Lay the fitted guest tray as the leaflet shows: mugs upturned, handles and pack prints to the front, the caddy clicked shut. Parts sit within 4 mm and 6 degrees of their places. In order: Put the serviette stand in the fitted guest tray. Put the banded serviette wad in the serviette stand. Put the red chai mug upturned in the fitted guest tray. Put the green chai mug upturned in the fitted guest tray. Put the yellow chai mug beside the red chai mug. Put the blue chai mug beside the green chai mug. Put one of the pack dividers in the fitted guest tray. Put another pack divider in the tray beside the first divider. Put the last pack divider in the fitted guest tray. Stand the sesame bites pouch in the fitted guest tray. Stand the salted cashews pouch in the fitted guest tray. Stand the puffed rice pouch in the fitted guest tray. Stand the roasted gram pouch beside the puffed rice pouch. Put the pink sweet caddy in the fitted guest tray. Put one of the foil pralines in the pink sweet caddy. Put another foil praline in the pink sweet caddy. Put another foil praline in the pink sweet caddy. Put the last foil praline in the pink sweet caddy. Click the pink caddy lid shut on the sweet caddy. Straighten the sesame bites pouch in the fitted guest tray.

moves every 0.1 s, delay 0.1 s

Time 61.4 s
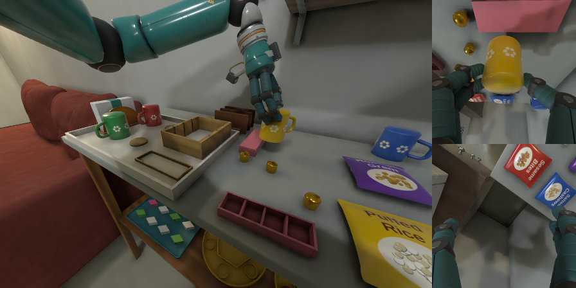C529 R607493237500600500489500599126t500425646i512574647m488574647e591411168 L530523331532589468565503576048t500532645i512466646m488468647e440490339 E544528

L472488515505527505500
L473490514504527504500
L473492514504528504500
L473493514503529503500e497476504
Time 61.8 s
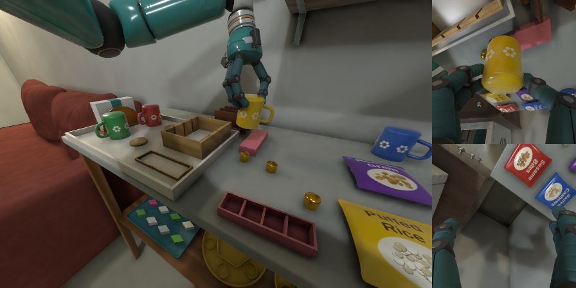C529 R607493237500600500489500599126t500425646i512574647m488574647e591411168 L518518337512593465590504543048t500532645i512466646m488468647e440483340 E544528

L473494514501529502500e494468504
L473495515500528501500e495471503
L473497515500528501500e494477501
L473499515499528501500e497479501
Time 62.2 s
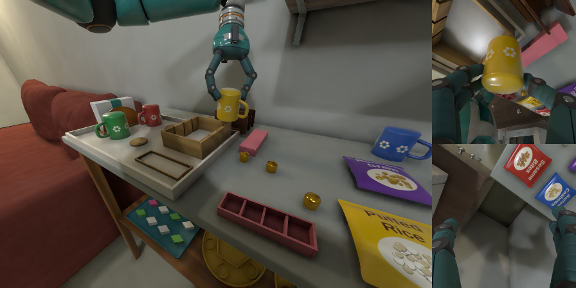C529 R607493237500600500489500599126t500425646i512574647m488574647e591411168 L505516343495593464600506501048t500532645i512467646m488468647e437471342 E544528

L474499514498528501500e497481500
L474499514497529501500e497481499
L473499514497529501500e497483499
L472501514496528501500e497486499
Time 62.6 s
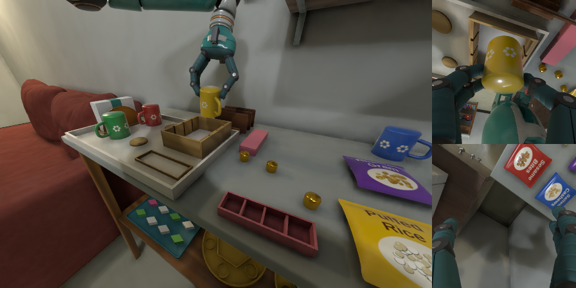C529 R607493237500600500489500599126t500425646i512574647m488574647e591411168 L493516350479591466591506459048t500532645i512467646m488468647e436463341 E544528

L471502514496528501500e494488498
L471501515495528501500e495489498
L469502515495528502500e495489498
L466503516494528502500e491491497
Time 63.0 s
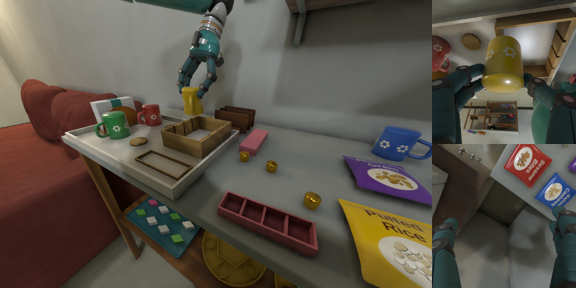C529 R607493237500600500489500599126t500425646i512574647m488574647e591411168 L480517356463588471566503425048t500532645i512467646m488468647e434458341 E544528

L463507517494528501500e487493496
L463512517495527501500e484497495
L470521512498523501500
L481528505501518501500
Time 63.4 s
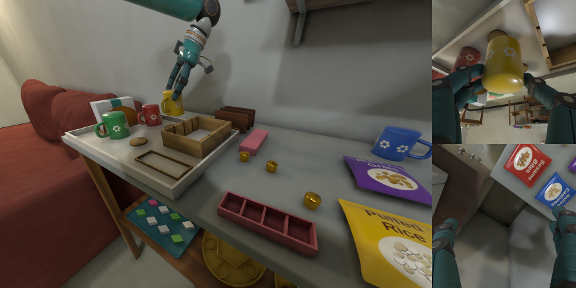C529 R607493237500600500489500599126t500425646i512574647m488574647e591411168 L464523363453586481533498406048t500532645i512466646m488468647e428457339 E544528

L492519502502510501500
L498506501501503500500
hold
hold
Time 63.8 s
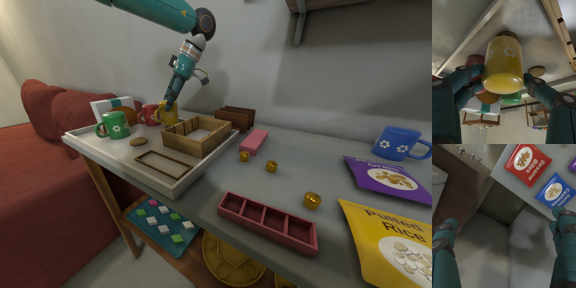C529 R607493237500600500489500599126t500425646i512574647m488574647e591411168 L462528364451586487524499403048t500532645i512467646m488468647e426457338 E544528

L501504498
L501508496501501499500
L501509497
L500507499501501499500
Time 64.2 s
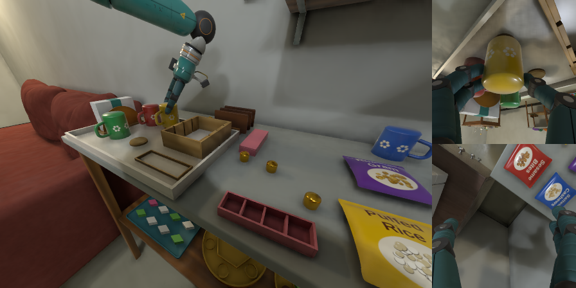C529 R607493237500600500489500599126t500425646i512574647m488574647e591411168 L462531363452587488523500403048t500532645i512467646m488468647e426458338 E544528

L500507499
L500506500
hold
L500501500
